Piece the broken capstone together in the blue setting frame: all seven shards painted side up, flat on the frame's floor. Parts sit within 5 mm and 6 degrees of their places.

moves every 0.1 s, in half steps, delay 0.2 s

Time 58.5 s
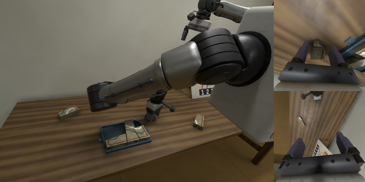C528 R574521439485599499424489564094e661488444 L536628410500600500434500425063e473569358

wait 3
L500500500500500500460
L500500500500500500460
L500500500500500500460
L500500500500500500460
L500500500500500500460
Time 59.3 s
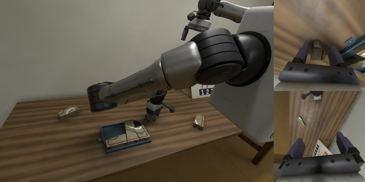C528 R574521439485599499424489564094e661488444 L536629410500600500434500425052e473569358

L500500500500500500460
L500500500500500500490
L500500500500500500490
L500494500500496500490
L499484499500492500500
L494472497500482500500
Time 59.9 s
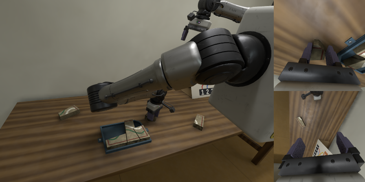C528 R574521439485599499424489564094e661488444 L536628410500600500434500425042e473569358

L487460496500464500500
L480454492500446500500
L478458488500432500500
L477468487500424500500
L474480487499422501500
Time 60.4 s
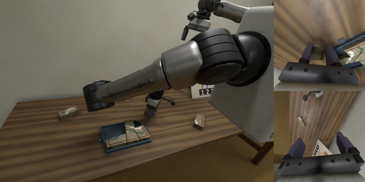C528 R574521439484599499424489564094e661488444 L532618408500600500470500405042e470567354

L474492487499420501500
L474498487500420500500
L474500487500420500500
L474498487501420501500
L474498490501420501500
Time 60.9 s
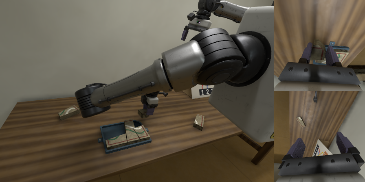C528 R574521439484599499424489564094e661488444 L525616404500600499544499410042e468567346

L476500488500422500500
L474502487499422501500
L474502487499420501500
L474504487500420500500
L474506487500422500500
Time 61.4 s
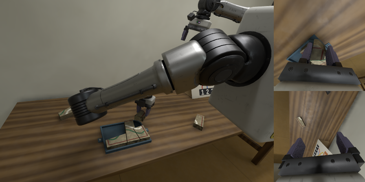C528 R574521439484599499424489564094e661488444 L518616401500600499594500466042e466567338

L476508488501428501500
L481508491501438501500
L487508493500456500500
L493506496500476500500
L496502499500490500500
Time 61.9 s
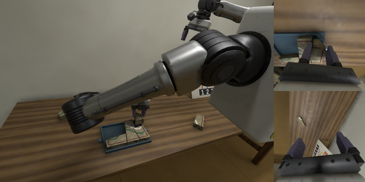C528 R574521439485599499424489564094e661488444 L512618398500600500596500526042e466567330

hold
hold
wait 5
L501500501500498500500
L501502501
L500510500
